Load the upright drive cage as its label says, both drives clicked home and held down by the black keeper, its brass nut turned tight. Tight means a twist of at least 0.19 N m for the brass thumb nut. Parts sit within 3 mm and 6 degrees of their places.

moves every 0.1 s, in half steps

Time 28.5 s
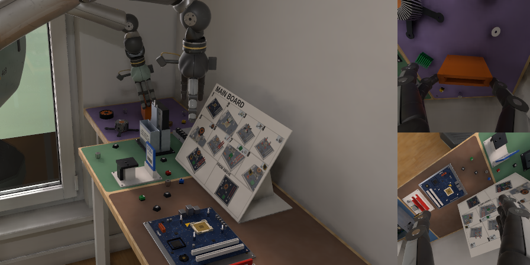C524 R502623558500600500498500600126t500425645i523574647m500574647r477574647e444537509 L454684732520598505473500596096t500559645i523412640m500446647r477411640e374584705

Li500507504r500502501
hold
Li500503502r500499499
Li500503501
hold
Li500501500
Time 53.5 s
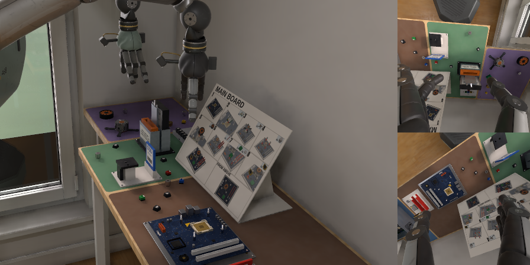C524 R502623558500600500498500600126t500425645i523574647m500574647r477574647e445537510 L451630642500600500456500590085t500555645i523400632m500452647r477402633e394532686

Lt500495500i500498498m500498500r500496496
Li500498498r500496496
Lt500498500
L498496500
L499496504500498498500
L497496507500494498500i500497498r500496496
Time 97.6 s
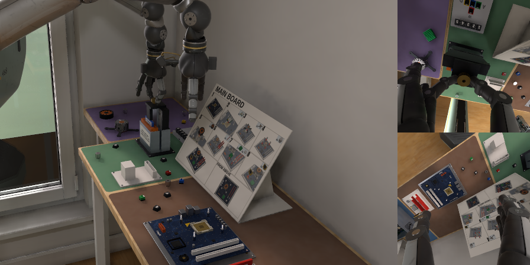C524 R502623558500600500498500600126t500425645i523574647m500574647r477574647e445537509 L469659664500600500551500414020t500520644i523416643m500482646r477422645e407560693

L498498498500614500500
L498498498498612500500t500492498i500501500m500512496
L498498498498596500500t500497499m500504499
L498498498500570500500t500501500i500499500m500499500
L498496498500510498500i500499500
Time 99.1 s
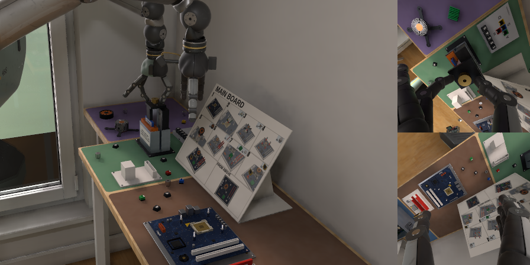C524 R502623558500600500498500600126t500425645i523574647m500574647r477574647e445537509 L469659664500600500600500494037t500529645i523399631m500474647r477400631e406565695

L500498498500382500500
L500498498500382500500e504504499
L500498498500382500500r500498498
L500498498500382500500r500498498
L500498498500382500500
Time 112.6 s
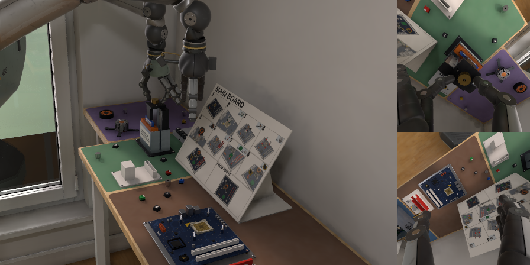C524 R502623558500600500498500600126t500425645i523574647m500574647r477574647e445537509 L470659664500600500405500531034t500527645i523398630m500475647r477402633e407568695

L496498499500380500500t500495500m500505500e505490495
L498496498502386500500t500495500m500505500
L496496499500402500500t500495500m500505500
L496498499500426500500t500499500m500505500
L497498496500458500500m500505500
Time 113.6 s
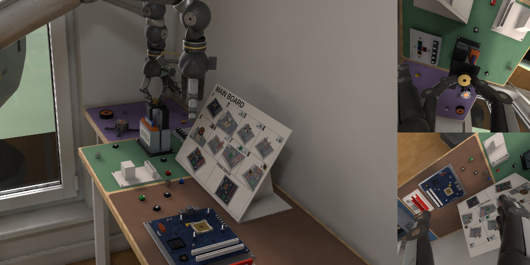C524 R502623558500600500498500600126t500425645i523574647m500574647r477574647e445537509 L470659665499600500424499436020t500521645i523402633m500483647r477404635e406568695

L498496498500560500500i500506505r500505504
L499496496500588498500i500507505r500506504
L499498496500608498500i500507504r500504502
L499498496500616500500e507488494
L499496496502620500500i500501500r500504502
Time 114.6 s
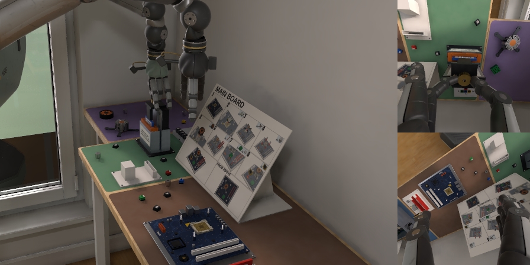C524 R502623558500600500498500600126t500425645i523574647m500574647r477574647e445537509 L470659664500600500468500595020t500521645i523416643m500483646r477418644e407564694

L495498497500618500500
L495498497500618500500
L495498497500620500500e503488495
L494498499500620500500
L494498499500618500500
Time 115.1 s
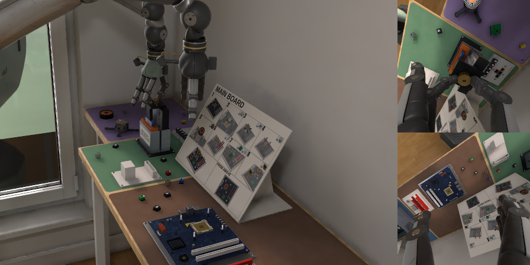C524 R502623558500600500498500600126t500425645i523574647m500574647r477574647e445537509 L470659664500600500571500571020t500521645i523416643m500483646r477420645e407561693

L494498499500620500500
L494498499500616500500
L494496499500620500500
L494496499500620500500
L494498501500618500500e502508502
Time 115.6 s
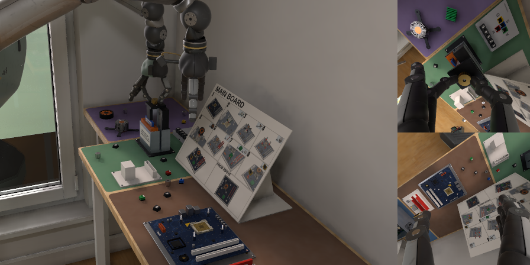C524 R502623558500600500498500600126t500425645i523574647m500574647r477574647e445537509 L469659664500600500594500466020t500521645i523416643m500483646r477420645e407560693

L496498501500616500500
L496496501500618500500
L496496501500620500500
L496498501500620500500e504504499
L498498500500616500500t500491497i500496497m500512495r500501500
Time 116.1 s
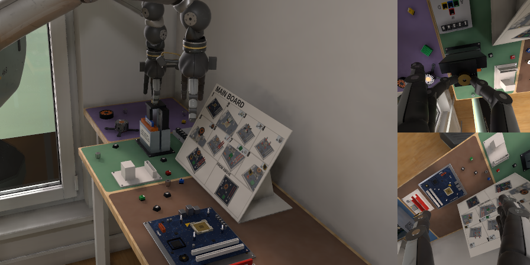C524 R502623558500600500498500600126t500425645i523574647m500574647r477574647e445537509 L469659664499600500513500401020t500521645i523416643m500483646r477420645e407561694

L498496500500600500500t500497499i500498499m500504499
L498496500500572500500t500501500i500499500m500499500r500499500
L496498499500514500500r500499500
L495498497500458500500t500501500m500499500
L495498497500416500500t500501500e502504500
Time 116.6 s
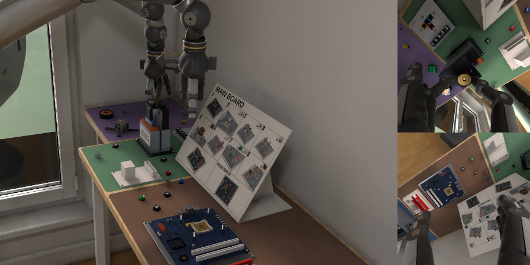C524 R502623558500600500498500600126t500425645i523574647m500574647r477574647e445537509 L469659665499600500476500403024t500522645i523416643m500481647r477420645e407561694

L497496496500396500500t500503500i500497498m500496500r500496498
L499496496502388500500t500507500i500492495m500493500r500490494
L499498496502386500500t500508500i500487491m500493500r500487492
L499498496500386500500t500504500i500487491r500487492e506508499
L499496496500386498500t500501500i500490492r500488491
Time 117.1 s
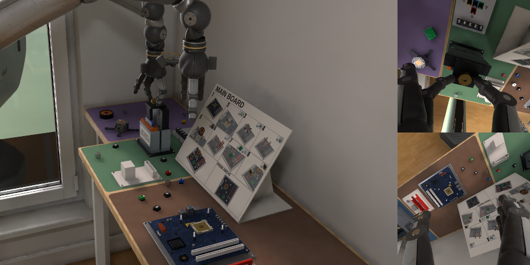C524 R502623558500600500498500600126t500425645i523574647m500574647r477574647e445537509 L469659664499600500570500429037t500529645i523405636m500475647r477408638e406564694

L497496496502386500500i500493494r500490492
L497498496500386500500i500496497r500493494e504504499
L499498496500388500500i500496496
L500498498500386500500i500496496
L500498498502388500500i500497497r500499499
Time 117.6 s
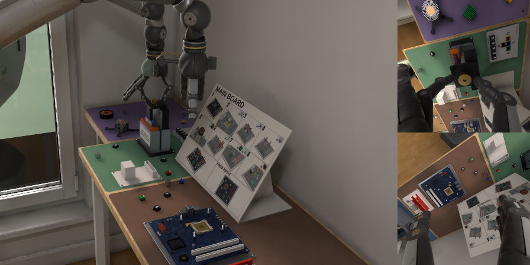C524 R502623558500600500498500600126t500425645i523574647m500574647r477574647e445537509 L469659664500600500596500527037t500529645i523400631m500474647r477398630e406566695

L500498498502386500500e507504496
L500498498500386500500
L500496498500388500500t500497500m500502500
L500498498500386500500t500494500m500505500
L500498498500386500500e507500496
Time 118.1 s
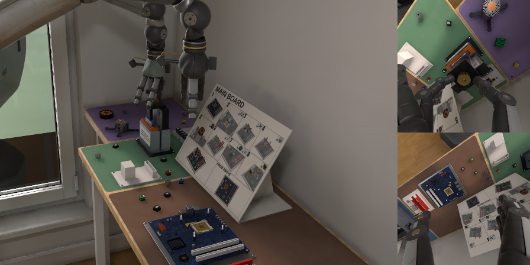C524 R502623558500600500498500600126t500425645i523574647m500574647r477574647e445537509 L470659664500600500522500598034t500527645i523398629m500475647r477398629e407568695

L498498500500388500500t500494500m500505500e505486495
L500496498500390500500t500494500m500505500
L498496498500408500500t500494500m500505500
L498498498500428500500t500499500m500505500
L497498496500458500500t500498499m500502499e505498497
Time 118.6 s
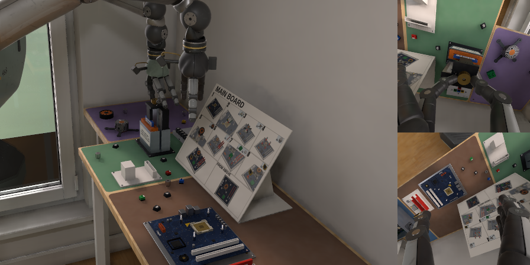C524 R502623558500600500498500600126t500425645i523574647m500574647r477574647e445537509 L470659664500600500441500581023t500521646i523398629m500481647r477398629e407568695

L497498496t500494498i500502501m500507497r500501501
Lt500490496i500505505m500513495r500506505
L498498498t500487495i500506505m500516493
L498498498500502500500t500484494i500506505m500520492r500506505
L498496498500518500500t500475489i500507505m500534482r500506505
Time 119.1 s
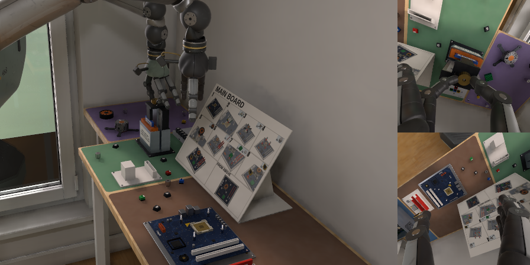C524 R502623558500600500498500600126t500425645i523574647m500574647r477574647e445537509 L470659664499600500432500574020t500520645i523404635m500483646r477403634e407567695

L500496498500538500500t500467482i500504503m500544470r500507505
L500496498500568498500i500502501m500545469r500507505
L499496496500594498500r500507504e505488495
L497496496502604500500r500507504
L497496496502606500500i500498499r500507504
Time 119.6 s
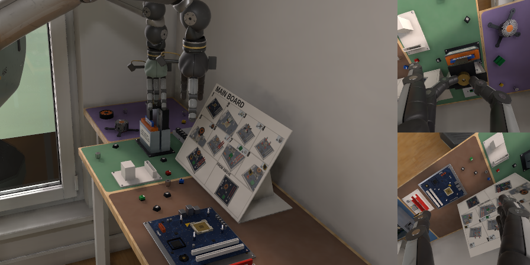C524 R502623558500600500498500600126t500425645i523574647m500574647r477574647e445537509 L470659664500600500494500600018t500519644i523414642m500483646r477413640e407566695

L497496496500608500500r500507504
L495496497500608500500e505490495
L495496497500606500500
L493496497500608500500r500503501
L493496497500608500500
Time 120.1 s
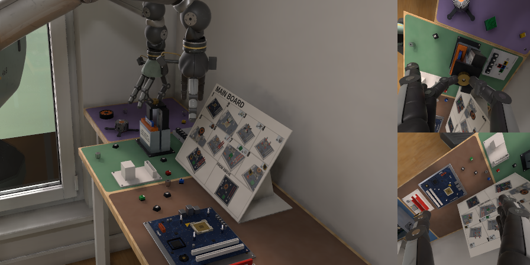C524 R502623558500600500498500600126t500425645i523574647m500574647r477574647e445537509 L470659664500600500582501558018t500519644i523411640m500483646r477420644e407564694

L494496499500606500500e505490495
L494496499500608500500r500502501
L494496499500604500500
L494496499500590500500e503486495
L494496499500570498500
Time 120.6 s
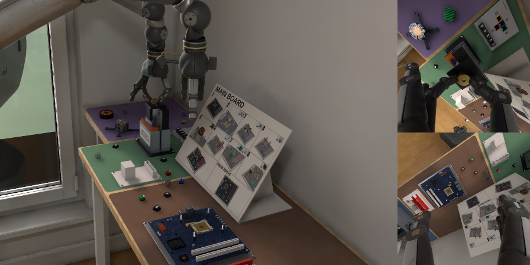C524 R502623558500600500498500600126t500425645i523574647m500574647r477574647e445537509 L470659664499600499595501467018t500519644i523411640m500483646r477422645e407562694

L494496501500552498500
L494496501500540500500
L494496501502534500500
L494496501502532500500
L494496501500524500500
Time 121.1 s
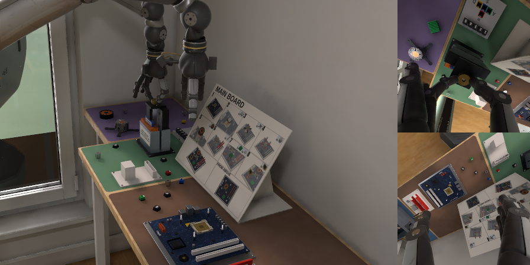C524 R503623558500600500498500600126t500425645i523574647m500574647r477574647e445537509 L469659664500600500574500433018t500519644i523411640m500483646r477423645e407561694

L494496501500516500500
L498498498500496500500
hold
hold
hold
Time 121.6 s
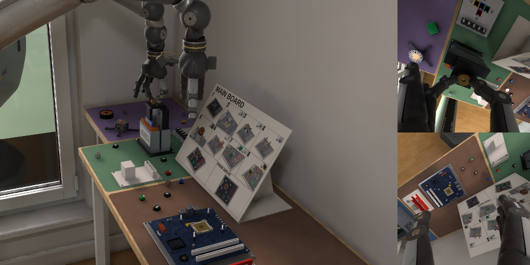C524 R502623558500600500498500600126t500425645i523574647m500574647r477574647e445537509 L469659664500600500573500432018t500519644i523411640m500483646r477423645e407561694

hold
L496496499500518500500
L496496499500536500500
L496496499500538500500
L496496499500532500500
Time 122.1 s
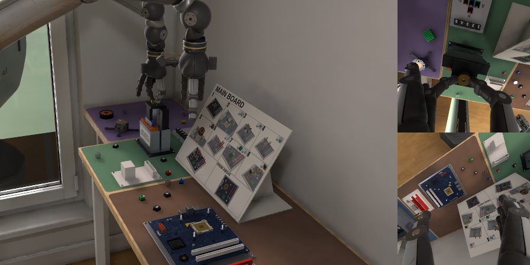C524 R502623558500600500498500600126t500425645i523574647m500574647r477574647e445537509 L469659664499600500556500417018t500519644i523411640m500483646r477423645e407561693

L496496499500526500500
L496496499500518500500
hold
hold
L496494499500496498500t500475488m500537479
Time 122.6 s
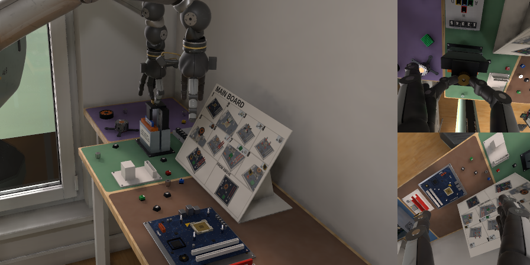C524 R502623558500600500498500600126t500425645i523574647m500574647r477574647e445537509 L469659664499600500548500412018t500519644i523411640m500483646r477423645e407561693

L496494499500492498500t500491497m500514495
L496494499500494500500t500501500m500500501
Lm500499500
hold
Lt500499499m500499499
L498494498t500501499m500497499
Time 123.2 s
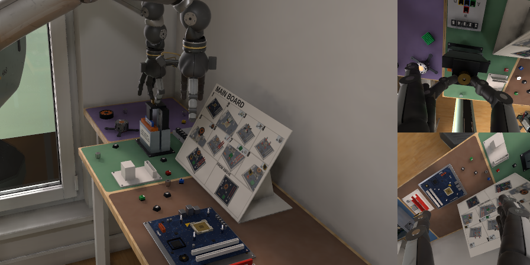C524 R502623558500600500498500600126t500425645i523574647m500574647r477574647e445537509 L469659664499600500551500414023t500522645i523411640m500481646r477423645e407561694

L498490498t500506500i500495497m500493500r500492496
L498484498t500507499i500494496m500493500r500486492
L497478496t500506500i500489491m500495501r500486492
L496466499t500503500i500491493r500487491e497482496
L488456502t500502500i500491493m500498500r500488492
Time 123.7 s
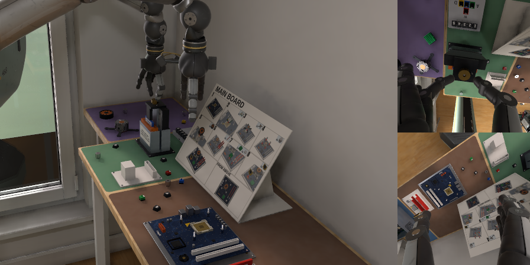C524 R502623558500600500498500600126t500425645i523574647m500574647r477574647e445537509 L469654664499600499551500414037t500528644i523403634m500474647r477409638e405559694

L471448508502502500500t500505500m500495500r500490493
L454446514502506500500t500508500m500491500r500493495
L449454519500506500500t500511500i500498498m500489500r500497497
L453466518500504500500t500512500m500488500r500498498e456498515
L464478512500504500500t500511500m500490500e469488507
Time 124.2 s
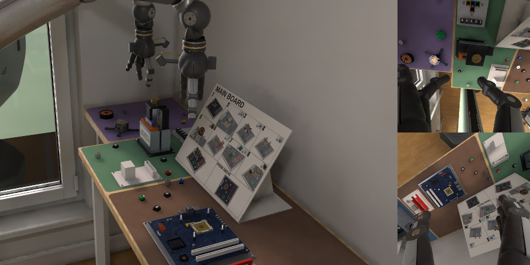C524 R502623558500600500498500600126t500425645i523574647m500574647r477574647e445537509 L459642668500600500548499412056t500537645i523399631m500464647r477400631e393558699

L477484505i500497497r500496497e482488502
L488492501
Lr500498498
hold
hold
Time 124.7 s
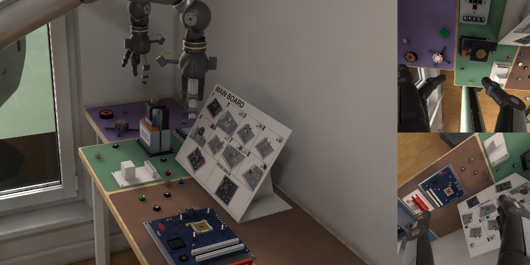C524 R502623558500600500498500600126t500425645i523574647m500574647r477574647e445537509 L456640669500600500547500412070t500545645i523399631m500457647r477397629e390557699

hold
hold
hold
hold
hold
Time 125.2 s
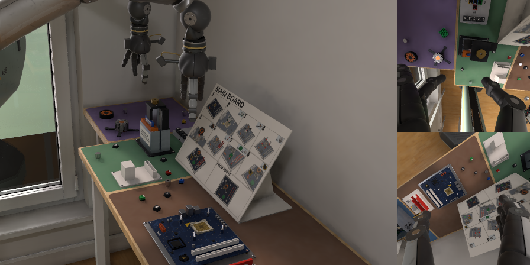C524 R502623558500600500498500600126t500425645i523574647m500574647r477574647e445537509 L456640669500600500547500412070t500545645i523399631m500457647r477397629e390557699

hold
hold
hold
hold
hold
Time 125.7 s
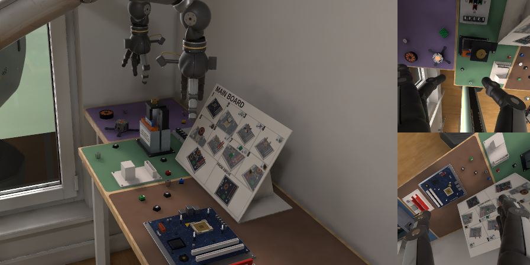C524 R502623558500600500498500600126t500425645i523574647m500574647r477574647e445537509 L456640669500600500547500412070t500545645i523399631m500457647r477397629e390557699

done
